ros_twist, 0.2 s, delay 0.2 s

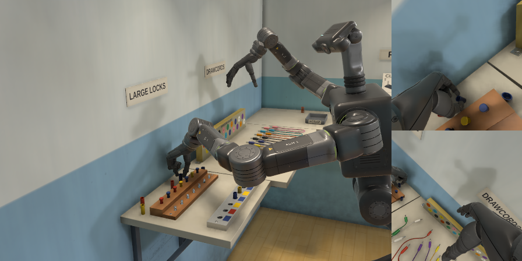R 480 -294 324, 0 0 -100, 100 0 0, 96, tips 15 -12 123, 21 106 124, 4 106 125, -13 107 122, -28 104 102. L 664 56 34, 0 0 -100, -98 22 0, 6, tips 15 -31 124, 16 -61 126, 7 -43 74, -10 -40 66, -21 -39 60. Base. Camera 224 1294 583, 28 -92 -28, -96 -28 -4

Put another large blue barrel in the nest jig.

right_twist: {linear: {x: 0.000, y: 0.000, z: 0.000}, angular: {x: 0.00, y: 0.00, z: 0.00}}
right_gripper: {position: 0.096}
right_thumb: {thumb_x: 0.000, thumb_y: 0.000, thumb_z: 0.000}
right_index: {index_x: 0.000, index_y: 0.000, index_z: 0.000}
right_middle: {middle_x: 0.000, middle_y: 0.000, middle_z: 0.000}
right_ring: {ring_x: 0.000, ring_y: 0.000, ring_z: 0.000}
right_little: {little_x: 0.000, little_y: 0.000, little_z: 0.000}
left_twist: {linear: {x: 0.000, y: 0.000, z: 0.000}, angular: {x: 0.00, y: 0.00, z: 0.00}}
left_gripper: {position: 0.000}
left_thumb: {thumb_x: 0.000, thumb_y: 0.000, thumb_z: 0.000}
left_index: {index_x: 0.000, index_y: 0.009, index_z: -0.009}
left_middle: {middle_x: 0.000, middle_y: 0.000, middle_z: 0.000}
left_ring: {ring_x: 0.000, ring_y: 0.000, ring_z: 0.000}
left_little: {little_x: 0.000, little_y: 0.000, little_z: 0.000}
cmd_vel: {linear: {x: 0.000, y: 0.000}, angular: {z: 0.00}}
